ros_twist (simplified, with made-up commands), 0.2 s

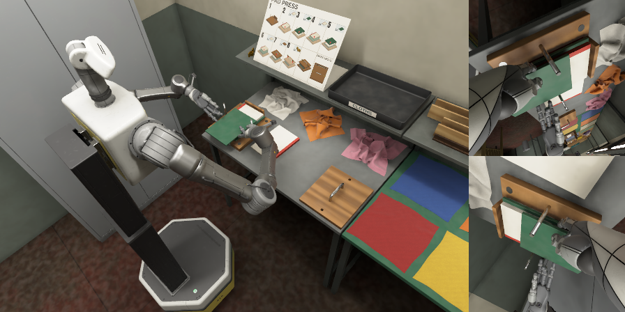R 588 -26 958, 30 94 18, 3 18 -98, 21, tips 30 104 101, 28 155 104, 6 128 133, -17 157 105. L 591 162 963, 26 -95 19, -4 19 98, 21, tips 30 -105 101, 29 -155 105, 6 -128 133, -18 -160 101. Base. Camera -156 -923 2050, 38 53 -76, 70 -70 -14

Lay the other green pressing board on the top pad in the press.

right_twist: {linear: {x: -0.002, y: -0.036, z: -0.006}, angular: {x: 0.00, y: 0.00, z: 0.00}}
right_gripper: {position: 0.021}
right_thumb: {thumb_x: 0.000, thumb_y: 0.000, thumb_z: 0.000}
right_index: {index_x: 0.000, index_y: 0.000, index_z: 0.000}
right_middle: {middle_x: 0.000, middle_y: 0.000, middle_z: 0.000}
right_ring: {ring_x: 0.000, ring_y: 0.000, ring_z: 0.000}
left_twist: {linear: {x: 0.002, y: 0.045, z: -0.020}, angular: {x: 0.00, y: 0.00, z: 0.00}}
left_gripper: {position: 0.021}
left_thumb: {thumb_x: 0.000, thumb_y: 0.000, thumb_z: 0.000}
left_index: {index_x: 0.000, index_y: 0.000, index_z: 0.000}
left_middle: {middle_x: 0.000, middle_y: 0.000, middle_z: 0.000}
left_ring: {ring_x: 0.000, ring_y: 0.000, ring_z: 0.000}
cmd_vel: {linear: {x: 0.000, y: 0.000}, angular: {z: 0.00}}
